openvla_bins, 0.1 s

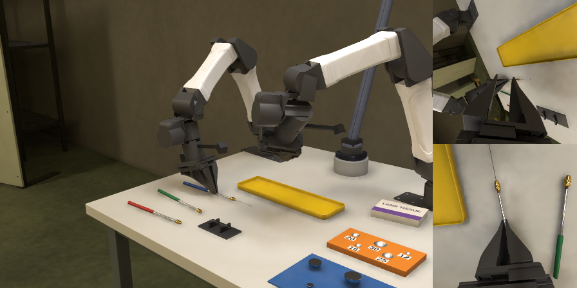R -5 125 1298, 24 97 8, -69 23 -69, 4. L 173 22 1178, -24 46 85, -4 87 -48, 28. Camera 498, -4 -96 -28

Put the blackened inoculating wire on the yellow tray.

128 119 124 120 119 131 0 128 128 128 128 128 128 95
